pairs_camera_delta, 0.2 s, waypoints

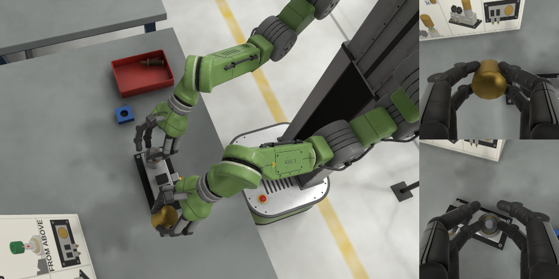R -155 30 874, -53 70 47, -68 -69 25, 23, tips 18 -19 146, 18 19 146, -18 20 147, -18 -19 146. L -102 179 769, -64 51 58, -30 -85 43, 24, tips 19 20 145, 18 -20 145, -18 -21 145, -18 21 146. Base. Camera 966, 9 -42 -91

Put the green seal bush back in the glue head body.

R: position x=+2 y=-25 z=-12 rotation rx=-0.1 ry=+0.7 rz=+1.3 grip=+28 thumb thumb_x=+0 thumb_y=-16 thumb_z=+0 index index_x=+0 index_y=+16 index_z=+0 middle middle_x=+0 middle_y=+16 middle_z=+0 ring ring_x=+0 ring_y=-16 ring_z=+0 | L: position x=+1 y=-1 z=-1 grip=-15 thumb thumb_x=-2 thumb_y=-31 thumb_z=-16 index index_x=+5 index_y=+47 index_z=-33 middle middle_x=+5 middle_y=+45 middle_z=-29 ring ring_x=+5 ring_y=-46 ring_z=-31 | base forward=+0 left=+0 turn_left=+0.0
